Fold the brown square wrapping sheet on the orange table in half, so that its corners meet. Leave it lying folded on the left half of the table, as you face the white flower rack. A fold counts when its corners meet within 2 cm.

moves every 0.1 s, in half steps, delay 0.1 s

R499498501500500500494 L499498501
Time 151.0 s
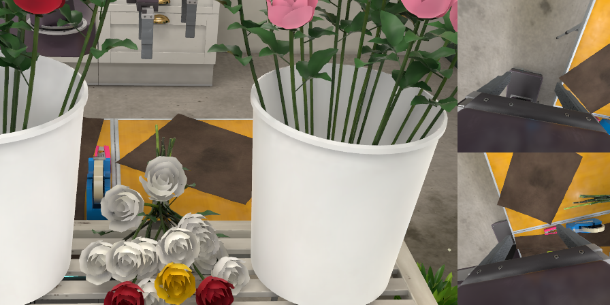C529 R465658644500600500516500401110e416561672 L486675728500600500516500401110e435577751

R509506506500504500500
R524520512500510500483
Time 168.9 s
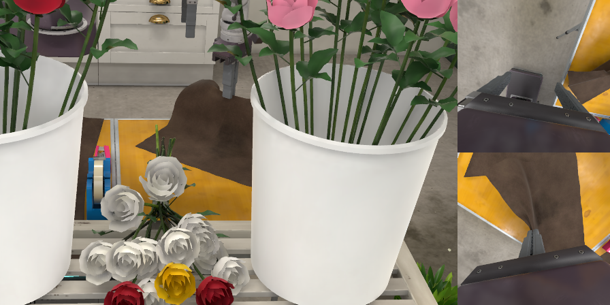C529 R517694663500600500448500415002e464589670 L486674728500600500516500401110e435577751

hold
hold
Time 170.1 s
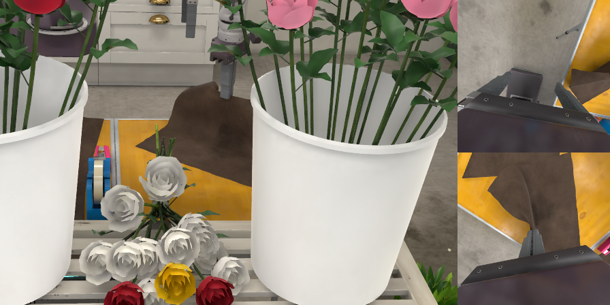C529 R514692658501600501450501413002e462587667 L486674728500600500516500401110e435577751

R469498443513494493500
R469508445521496490500
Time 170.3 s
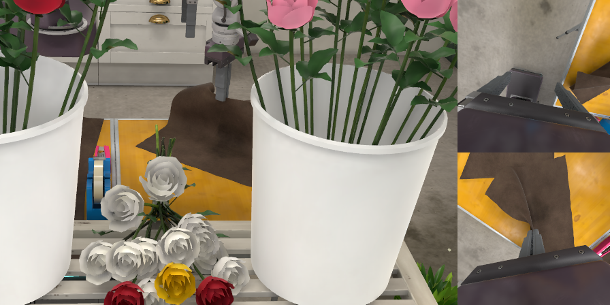C529 R511692652503600506452507412002e460585662 L486674728500600500516500401110e435577751

R469516448524498487500
R471522450524498487500
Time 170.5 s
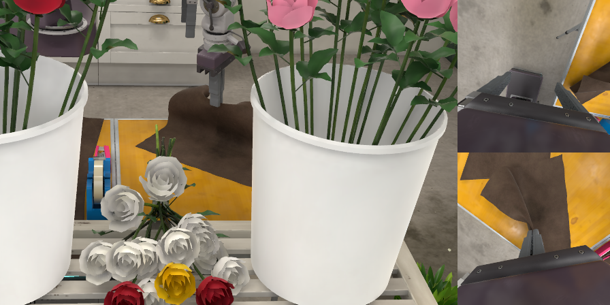C529 R508694646508599515453517413002e458585655 L486674728500600500516500401110e435577751

R472532454524498487500
R474540461524500487500
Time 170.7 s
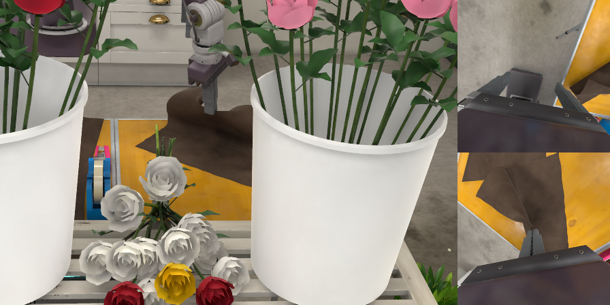C529 R505697641512596524455527415002e456588648 L486674728500600500516500401110e435577751

R478544468521500490500
R481546473517500491500
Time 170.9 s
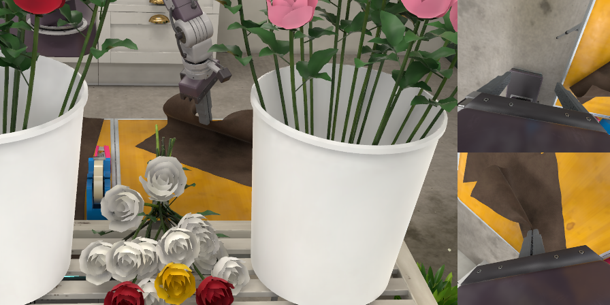C529 R503701638516594530456534417002e456590645 L486674727500600500516500401110e435577751

R484550482513500493500
R488550489510500493500
